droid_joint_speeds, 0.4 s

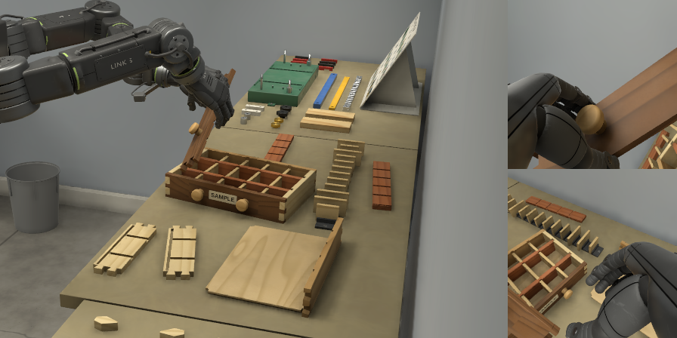R joints 100 18 -84 65 101 -65 51, 620 31 273, -31 50 -81, 95 18 -25, 44, tips 13 11 105, 17 67 106, 3 67 105, -10 68 102, -23 69 92. L joints 103 73 -113 129 -4 -52 78, 566 266 225, 74 17 -65, -67 32 -67, 52, tips 12 -11 106, 17 -75 107, 4 -75 105, -10 -76 102, -23 -76 91. Torso joints 721. Base. Camera 1022 -1317 720, -20 90 -38, 97 23 4

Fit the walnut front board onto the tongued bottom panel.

[0.00, 0.00, 0.00, 0.01, 0.00, 0.00, 0.01, 0.46, 0.000, 0.000, 0.000, 0.000, 0.000, 0.000, 0.000, 0.000, 0.000, 0.000, 0.000, 0.000, 0.000, 0.000, 0.000, -0.25, -0.72, 0.05, -0.14, -0.62, -0.58, 0.08, 0.54, 0.000, 0.000, 0.000, 0.000, 0.000, 0.000, 0.000, 0.000, 0.000, 0.000, 0.000, 0.000, 0.000, 0.000, 0.000, 0.001, 0.000, 0.000, 0.000]
